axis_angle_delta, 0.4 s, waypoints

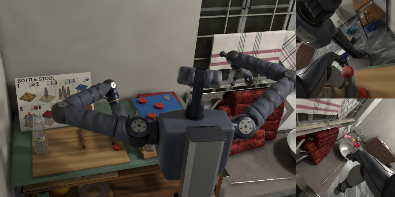R 522 -398 303, 0 0 -100, 38 -92 0, 96, tips 15 -12 123, 21 106 124, 4 106 125, -12 107 122, -28 104 102. L 308 289 185, 0 0 -100, 86 51 0, 35, tips 15 -21 124, 24 -70 125, 6 -71 125, -10 -43 56, -22 -42 51. Base. Camera -1090 390 1255, 84 -14 -53, -14 -99 5

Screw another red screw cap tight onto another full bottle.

right position: 0.0 0.0 0.0; thumb: 0.0 0.0 0.0; index: 0.0 0.0 0.0; middle: 0.0 0.0 0.0; ring: 0.0 0.0 0.0
left position: 0.9 -1.2 7.1; rotation: 0.02 0.00 1.00 22.6; gripper: 2.0; thumb: 0.2 -1.9 -0.5; index: -0.2 1.0 -0.2; middle: 0.0 0.9 -0.3; ring: 0.0 0.1 0.0; little: 0.0 0.0 0.0
base: 0.0 0.0 0.0
